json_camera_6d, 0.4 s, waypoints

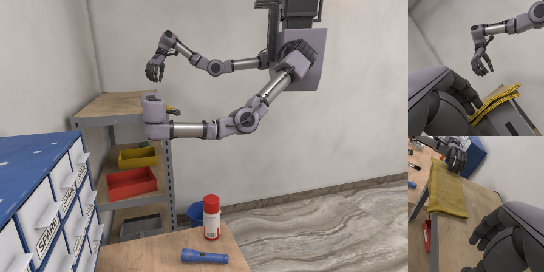R -258 -316 1259, -6 96 29, -34 25 -90, 32, tips 15 23 125, 23 70 125, 5 71 125, -13 70 122, -33 71 109. L -201 -107 944, -18 38 91, 18 92 -35, 31, tips 15 -24 124, 23 -71 125, 5 -70 125, -13 -67 122, -33 -70 109. Base. Camera 1492, -2 -95 -31
{"right": {"position": [-0.258, -0.316, 1.259], "rotation": [0.937, 0.153, -0.314, -0.344, 0.254, -0.904], "gripper": 0.032, "thumb": [0.015, 0.023, 0.125], "index": [0.023, 0.070, 0.125], "middle": [0.005, 0.071, 0.125], "ring": [-0.013, 0.070, 0.122], "little": [-0.033, 0.071, 0.109]}, "left": {"position": [-0.201, -0.107, 0.944], "rotation": [0.967, -0.097, 0.237, 0.178, 0.920, -0.349], "gripper": 0.031, "thumb": [0.015, -0.024, 0.124], "index": [0.023, -0.071, 0.125], "middle": [0.005, -0.070, 0.125], "ring": [-0.013, -0.067, 0.122], "little": [-0.033, -0.070, 0.109]}, "base": [0.000, 0.000, 0.000]}

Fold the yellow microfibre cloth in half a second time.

{"right": {"position": [-0.258, -0.316, 1.259], "rotation": [0.937, 0.153, -0.314, -0.344, 0.254, -0.904], "gripper": 0.032, "thumb": [0.015, 0.023, 0.125], "index": [0.023, 0.071, 0.125], "middle": [0.005, 0.070, 0.125], "ring": [-0.012, 0.070, 0.122], "little": [-0.033, 0.071, 0.109]}, "left": {"position": [-0.200, -0.108, 0.940], "rotation": [0.967, -0.097, 0.237, 0.178, 0.920, -0.349], "gripper": 0.020, "thumb": [0.015, -0.030, 0.124], "index": [0.022, -0.065, 0.125], "middle": [0.005, -0.063, 0.125], "ring": [-0.011, -0.057, 0.122], "little": [-0.031, -0.062, 0.109]}, "base": [0.000, 0.000, 0.000]}
